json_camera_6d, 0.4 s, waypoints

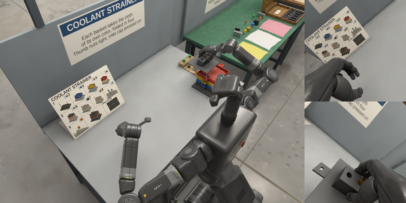R 361 -294 1533, -17 53 83, -75 -61 24, 42, tips 15 16 124, 22 74 125, 4 74 125, -12 74 121, -27 76 109. L -129 184 1203, 7 62 79, 61 60 -52, 28, tips 15 -25 124, 24 -68 125, 6 -69 125, -10 -40 66, -22 -39 59. Base. Camera 1188, 0 -66 -75
{"right": {"position": [0.361, -0.294, 1.533], "rotation": [-0.636, 0.583, -0.507, -0.753, -0.613, 0.239], "gripper": 0.042, "thumb": [0.015, 0.016, 0.124], "index": [0.022, 0.074, 0.125], "middle": [0.004, 0.074, 0.125], "ring": [-0.012, 0.074, 0.121], "little": [-0.027, 0.076, 0.109]}, "left": {"position": [-0.129, 0.184, 1.203], "rotation": [0.791, -0.513, 0.333, 0.607, 0.598, -0.523], "gripper": 0.028, "thumb": [0.015, -0.025, 0.124], "index": [0.024, -0.068, 0.125], "middle": [0.006, -0.069, 0.125], "ring": [-0.010, -0.040, 0.066], "little": [-0.022, -0.039, 0.059]}, "base": [0.000, 0.000, 0.000]}

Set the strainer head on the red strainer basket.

{"right": {"position": [0.444, -0.275, 1.533], "rotation": [-0.635, 0.584, -0.505, -0.754, -0.611, 0.242], "gripper": 0.027, "thumb": [0.020, 0.072, 0.097], "index": [0.020, 0.045, 0.115], "middle": [0.004, 0.059, 0.120], "ring": [-0.012, 0.067, 0.120], "little": [-0.027, 0.073, 0.109]}, "left": {"position": [-0.128, 0.185, 1.203], "rotation": [0.791, -0.513, 0.333, 0.607, 0.599, -0.522], "gripper": 0.029, "thumb": [0.015, -0.026, 0.124], "index": [0.024, -0.068, 0.125], "middle": [0.006, -0.068, 0.125], "ring": [-0.010, -0.040, 0.066], "little": [-0.021, -0.039, 0.059]}, "base": [0.000, 0.000, 0.000]}
